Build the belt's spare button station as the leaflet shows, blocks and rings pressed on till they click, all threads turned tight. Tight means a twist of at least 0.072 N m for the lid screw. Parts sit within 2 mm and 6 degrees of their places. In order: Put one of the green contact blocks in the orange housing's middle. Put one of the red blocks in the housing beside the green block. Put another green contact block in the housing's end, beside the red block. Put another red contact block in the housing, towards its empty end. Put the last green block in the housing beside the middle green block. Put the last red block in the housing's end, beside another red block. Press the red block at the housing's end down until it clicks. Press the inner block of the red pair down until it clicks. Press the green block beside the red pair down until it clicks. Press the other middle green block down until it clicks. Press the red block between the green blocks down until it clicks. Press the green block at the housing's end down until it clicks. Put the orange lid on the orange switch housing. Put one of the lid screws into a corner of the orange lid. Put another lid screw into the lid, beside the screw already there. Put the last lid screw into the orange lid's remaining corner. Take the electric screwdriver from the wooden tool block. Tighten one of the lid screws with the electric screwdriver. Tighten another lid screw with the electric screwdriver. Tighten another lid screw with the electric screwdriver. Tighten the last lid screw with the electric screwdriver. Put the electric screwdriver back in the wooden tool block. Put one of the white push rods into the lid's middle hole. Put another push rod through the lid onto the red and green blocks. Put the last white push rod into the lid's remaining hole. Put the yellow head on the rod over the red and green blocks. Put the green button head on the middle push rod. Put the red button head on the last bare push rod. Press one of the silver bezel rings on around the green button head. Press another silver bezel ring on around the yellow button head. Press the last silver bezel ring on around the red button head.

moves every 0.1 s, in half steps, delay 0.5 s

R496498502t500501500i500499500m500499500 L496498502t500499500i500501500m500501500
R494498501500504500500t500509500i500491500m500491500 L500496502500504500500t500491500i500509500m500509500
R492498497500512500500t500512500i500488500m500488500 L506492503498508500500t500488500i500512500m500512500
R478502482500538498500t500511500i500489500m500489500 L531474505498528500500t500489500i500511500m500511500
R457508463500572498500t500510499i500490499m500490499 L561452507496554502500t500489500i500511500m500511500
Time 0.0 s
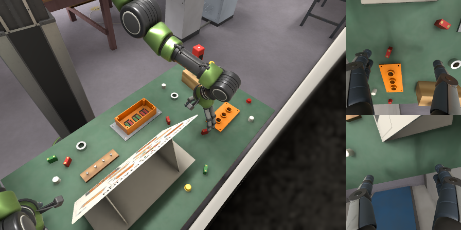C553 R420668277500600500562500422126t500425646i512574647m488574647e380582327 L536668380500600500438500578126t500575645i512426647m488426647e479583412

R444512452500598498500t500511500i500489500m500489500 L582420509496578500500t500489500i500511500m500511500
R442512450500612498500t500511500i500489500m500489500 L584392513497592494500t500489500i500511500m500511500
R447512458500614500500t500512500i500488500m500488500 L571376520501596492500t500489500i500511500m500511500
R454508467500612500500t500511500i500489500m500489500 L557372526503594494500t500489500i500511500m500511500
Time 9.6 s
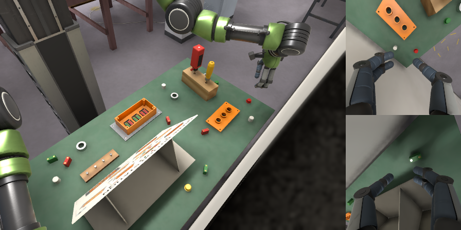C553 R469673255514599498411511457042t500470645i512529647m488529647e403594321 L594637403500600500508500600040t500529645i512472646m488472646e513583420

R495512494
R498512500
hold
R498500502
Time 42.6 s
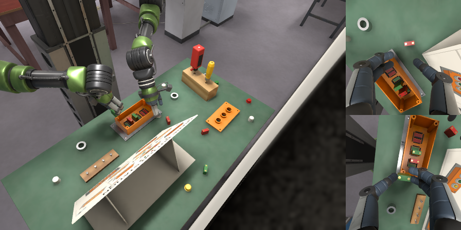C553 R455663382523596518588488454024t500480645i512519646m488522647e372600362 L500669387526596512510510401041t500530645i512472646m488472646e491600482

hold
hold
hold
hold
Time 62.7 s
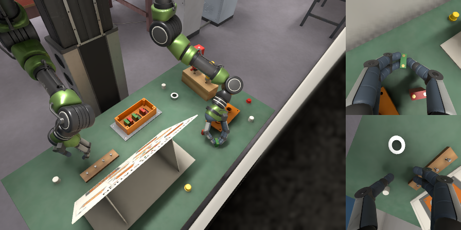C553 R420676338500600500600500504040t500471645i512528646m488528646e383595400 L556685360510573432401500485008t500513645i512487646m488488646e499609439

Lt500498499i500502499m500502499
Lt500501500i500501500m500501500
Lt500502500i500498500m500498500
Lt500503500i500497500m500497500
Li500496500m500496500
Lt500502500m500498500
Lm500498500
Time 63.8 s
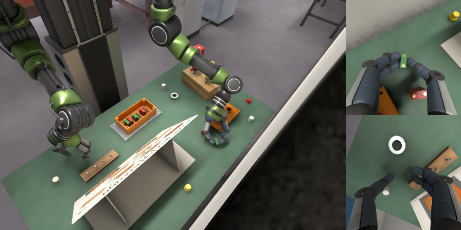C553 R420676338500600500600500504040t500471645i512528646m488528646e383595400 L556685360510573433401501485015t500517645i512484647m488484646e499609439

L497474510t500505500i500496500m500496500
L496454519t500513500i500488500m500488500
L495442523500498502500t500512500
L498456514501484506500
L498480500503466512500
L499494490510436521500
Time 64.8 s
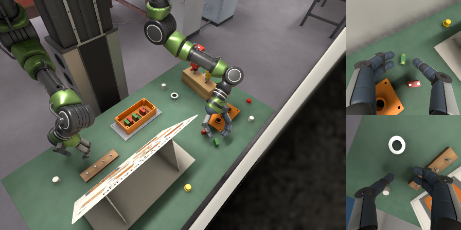C553 R420676338500600500600500504040t500471645i512528646m488528646e383595400 L555676363514574434403498477041t500530645i512472647m488472646e492609442

L502486482535406524500
L502486480537414520500
L504486481536420518500
L502494486528442513500
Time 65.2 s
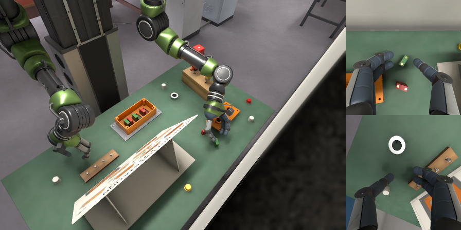C553 R420676338500600500600500504040t500471645i512528646m488528646e383595400 L556675361531586459431491428042t500530645i512471647m488471646e485608448

L501506494
L498514502504490502500
hold
hold
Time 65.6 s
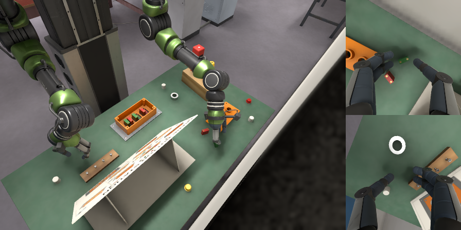C553 R420676338500600500600500504040t500471645i512528646m488528646e383595400 L557673358530595501482506402042t500530645i512471647m488471646e491609445

hold
hold
hold
hold
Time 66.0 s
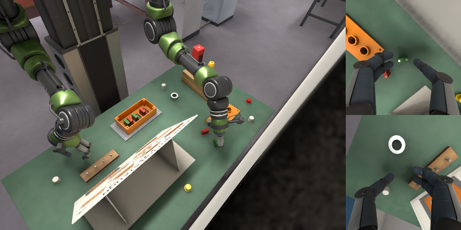C553 R420676337500600500600500504040t500471645i512528646m488528646e383595400 L557675358529596507490510401042t500530645i512471647m488471646e493609442

L498504500
L498512500502502500500
L498528500
L500540502
L500538502
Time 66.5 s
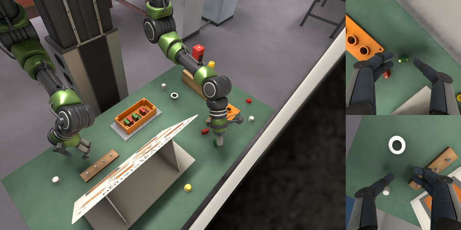C553 R420676338500600500600500504040t500471645i512528646m488528646e383595400 L557675358529596506490510401042t500530645i512471647m488471646e493609442

L500526502
hold
hold
hold
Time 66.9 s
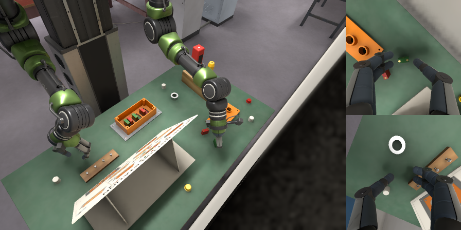C553 R420676338500600500600500504040t500471645i512528646m488528646e383595400 L557678358529595507489510401042t500530645i512471647m488471646e494609441

L498500500t500496500i500504500m500504500
Lt500488500i500512500m500511500
Lt500497500i500503500m500502500
Lt500498500i500502500m500502500
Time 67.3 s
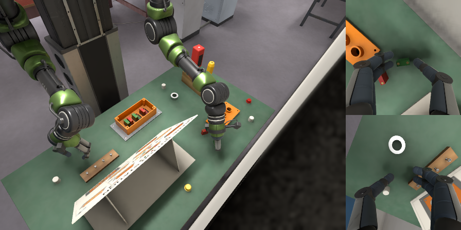C553 R420676338500600500600500504040t500471645i512528646m488528646e383595400 L557682358529595507489511401042t500530645i512471647m488471646e494609441

Lt500495500i500505500m500505500
Lt500495500i500506500m500505500
Lt500495500m500505500
Lt500498499i500501499m500502499
Lt500497499i500500499m500503499
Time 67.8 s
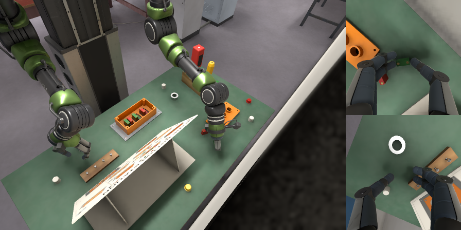C553 R420676338500600500600500504040t500471645i512528646m488528646e383595400 L557683358529595507489511401029t500524646i512478647m488477646e494609441

Lt500495498i500502499m500505498
Lm500505499
Lt500496499
hold
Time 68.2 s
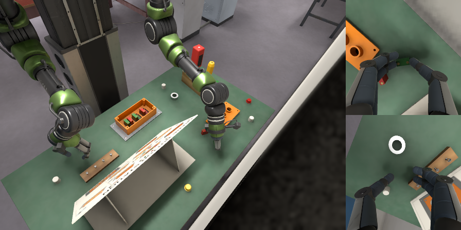C553 R420676338500600500600500504040t500471645i512528646m488528646e383595400 L557682358529595507489510401023t500521646i512482647m488479647e494609441

hold
L502488500
L500474500
L494454505500506500500
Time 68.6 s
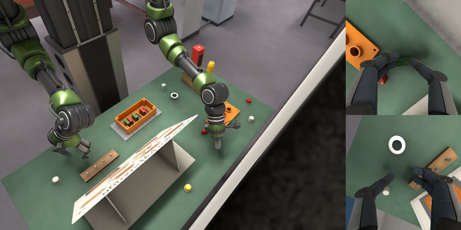C553 R420676338500600500600500504040t500471645i512528646m488528646e383595400 L557683358529595507489511401022t500520645i512484646m488478647e494609441

L479444512500518500500
L447452530502548500500
L413468548504580500500
L384478562502604500500
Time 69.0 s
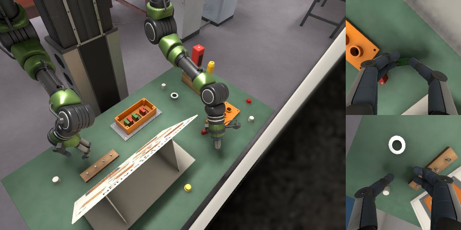C553 R420676338500600500600500504040t500471645i512528646m488528646e383595400 L557682358529595507489511401021t500520645i512484646m488478647e494609441

L373478565500614502500
L368480563498616504500
L368486559498614504500
L364490558498614504500
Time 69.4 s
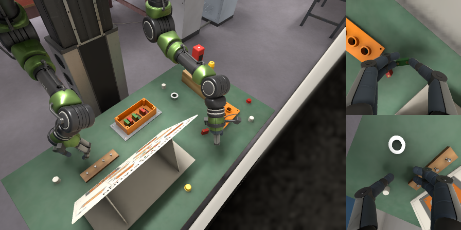C553 R420676337500600500600500504040t500471645i512528646m488528646e383595400 L552673361530595503473511404021t500520645i512484646m488478647e489609448

L361490554498614504500
L357486553498614504500
L357484551500612502500
L354484547502612502500
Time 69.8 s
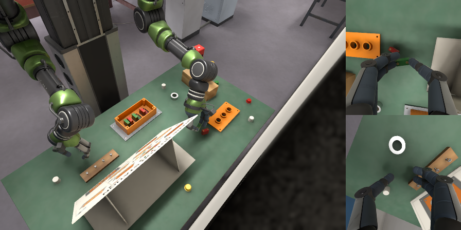C553 R420676338500600500600500504040t500471645i512528646m488528646e383595400 L527670373524595482415512448021t500520645i512484646m488478647e479606461

L356486543502612502500
L360488540502612502500
L367492537502608500500
L397506528500586500500
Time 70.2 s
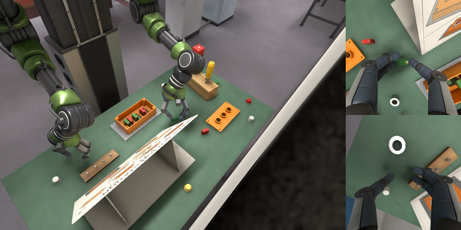C553 R420676338500600500600500504040t500471645i512528646m488528646e383595400 L506668380509595471401510504021t500520645i512484646m488478647e478603472

L430524520500560500500
L465538510
L490540501502508502500
L502530498
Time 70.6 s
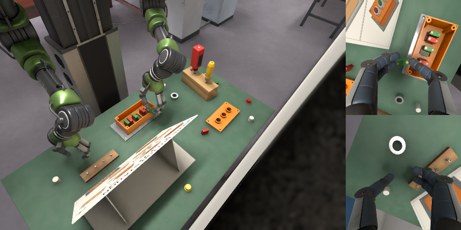C553 R420676338500600500600500504040t500471645i512528646m488528646e383595400 L481665388490596472424511564021t500520645i512484646m488478647e490602476

L504516500
L502504500500498500500
hold
L500500500
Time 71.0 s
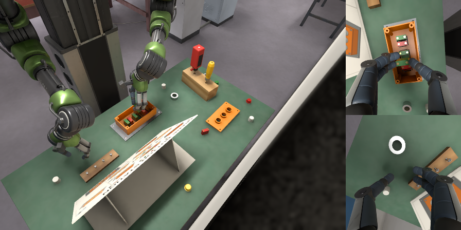C553 R420676338500600500600500504040t500471645i512528646m488528646e383595400 L469669391482596477450511586021t500520645i512484646m488478647e495603473

hold
hold
hold
hold
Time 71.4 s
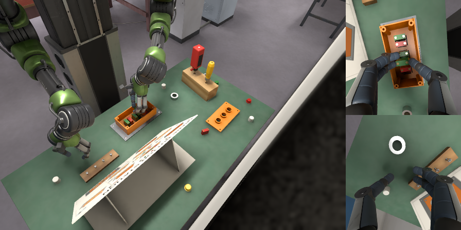C553 R420676338500600500600500504040t500471645i512528646m488528646e383595400 L470672391481596478448510585021t500520645i512484646m488478647e495604473

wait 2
L502512500
L502524502
L500530502
L500530502
L500526500498500500500
L500524500
hold
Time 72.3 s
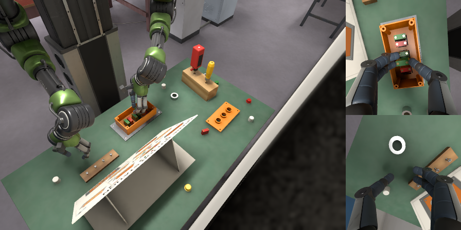C553 R420676338500600500600500504040t500471645i512528646m488528646e383595400 L470674391481596478448510585021t500520645i512484646m488478647e495604473

L500508500
hold
hold
Lt500498500m500504499
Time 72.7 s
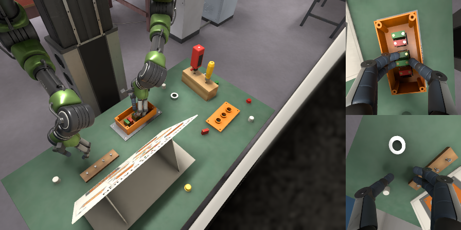C553 R420676338500600500600500504040t500471645i512528646m488528646e383595400 L470679391481595477448511585021t500520645i512484646m488478647e495604472

Lt500499500m500501500
Lt500501500i500499500m500499500
Lt500502500i500497500m500497500
Lt500504500i500496500m500496500
Lt500505500i500495500m500494500
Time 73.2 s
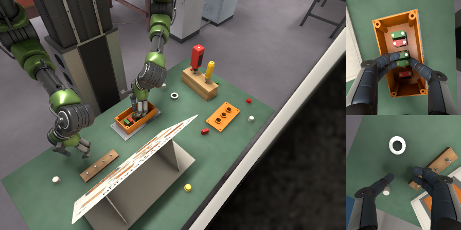C553 R420676338500600500600500504040t500471645i512528646m488528646e383595400 L470679391482595476448511585021t500520645i512484646m488479647e495604473

Lt500510500i500491501m500490500
Lt500511500i500492501m500488500
Lt500512501m500486501
L500504502t500512501i500497500m500485501
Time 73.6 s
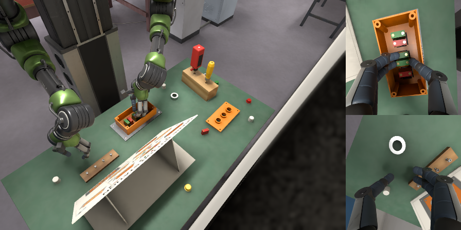C553 R420676338500600500600500504040t500471645i512528646m488528646e383595400 L470679391482595476448511585023t500521645i512482646m488479647e495604472

Lt500512502i500498500m500483502
Lt500513502m500482502
L500502502t500514502m500480502
L498492504t500515502m500479502
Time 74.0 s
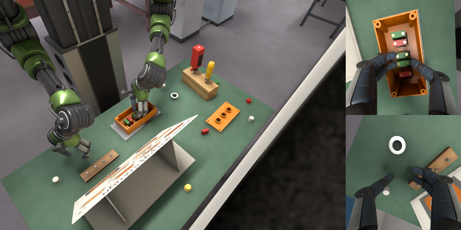C553 R420676338500600500600500504040t500471645i512528646m488528646e383595400 L470679391481595477448511585030t500524644i512475647m488479645e495604472

L498478504t500517502i500499500m500477502
L500454502t500517501m500477502
L510438499500496500500t500515501i500499500m500481501
L538456494500484500500m500487501
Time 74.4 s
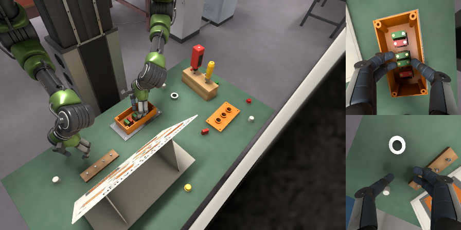C553 R420676338500600500600500504040t500471645i512528646m488528646e383595400 L470679391481595476448511585032t500524644i512472647m488479645e495604472

L573486484498470500500t500499500m500506500
L616506473498454500500t500490500m500510500
L647508463498442498500t500489500m500511500
L662506459500434498500t500495500m500511500
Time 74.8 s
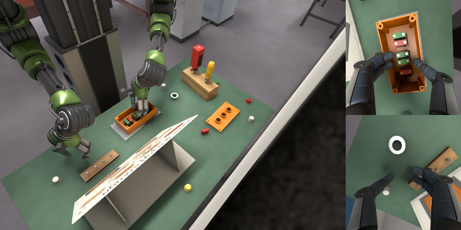C553 R420676338500600500600500504040t500471645i512528646m488528646e383595400 L470672391482595477448511585057t500539646i512472647m488457647e495603474

L664506459502432498500t500496500m500505500
L662504459502430498500m500506500
L660504460502428498500t500495499i500502500m500502499
L662504457500426498500t500499499i500499500m500503499
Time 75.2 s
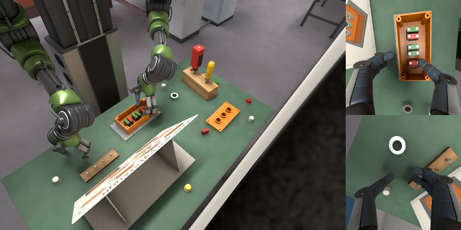C553 R420676338500600500600500504040t500471645i512528646m488528646e383595400 L484671388486595473433511574052t500536646i512471647m488462647e485604472

L660504458500428500500
L649504461500436500500t500501500i500499500m500501500
L625504468502448500500
L578512479502468500500
